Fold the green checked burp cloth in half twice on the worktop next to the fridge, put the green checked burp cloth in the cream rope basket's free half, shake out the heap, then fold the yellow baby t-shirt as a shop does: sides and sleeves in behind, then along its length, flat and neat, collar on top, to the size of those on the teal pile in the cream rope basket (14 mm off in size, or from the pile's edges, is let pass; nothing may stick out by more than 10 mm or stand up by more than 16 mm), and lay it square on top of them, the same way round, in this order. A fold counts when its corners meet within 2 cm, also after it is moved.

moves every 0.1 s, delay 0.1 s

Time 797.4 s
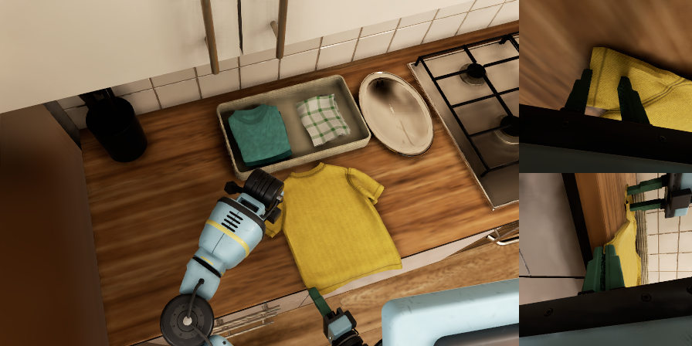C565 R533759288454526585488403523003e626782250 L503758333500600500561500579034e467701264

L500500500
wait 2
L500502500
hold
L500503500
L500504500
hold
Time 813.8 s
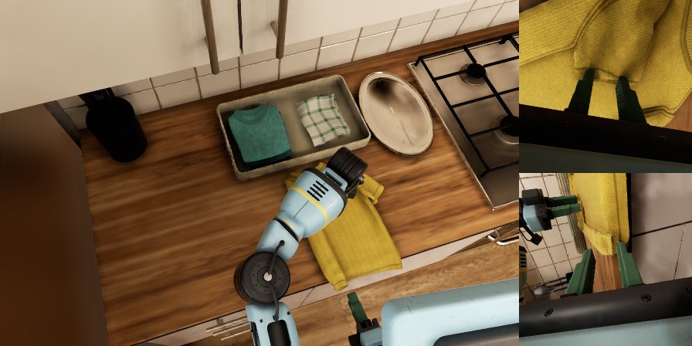C565 R556752283477534591519594470029e624788234 L550756344500600500522500598029e501699284

L511498498
L510492498
L508487498
L506484499
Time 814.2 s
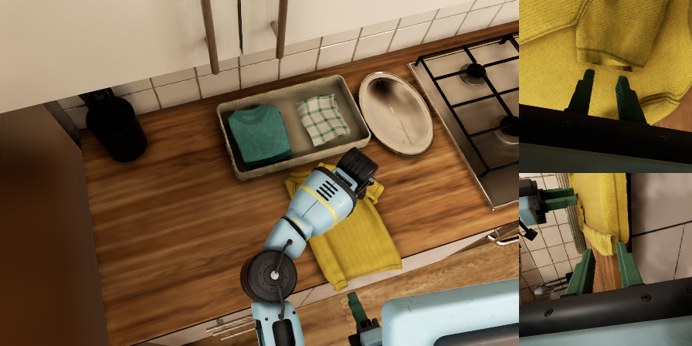C565 R556752283477534591519594470029e624788234 L555753343500600500522500598029e504698284

L504484499
L503485500
L502486500
L501486500
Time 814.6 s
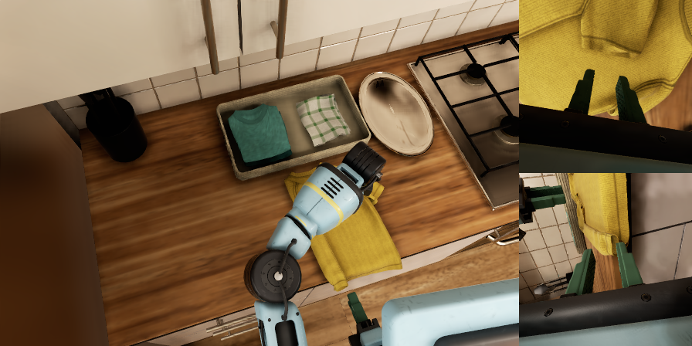C565 R556752283477534591519594470029e624788234 L557747343500600500522500598029e506695284

L501485500
L502484500
L501485499
L501486500
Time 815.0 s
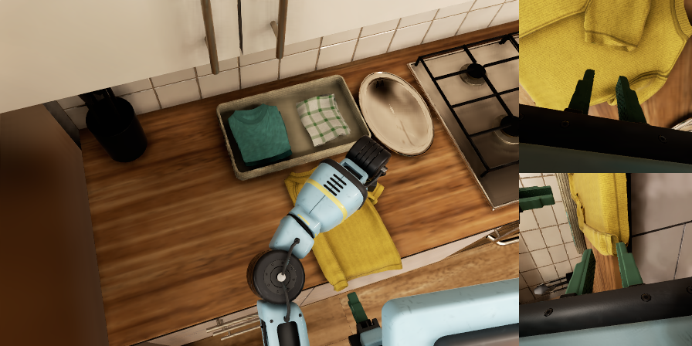C565 R556752283477534591519594470029e624788234 L557741343500600500522500598029e507692284

L500488500
L500491500
L500494500
hold
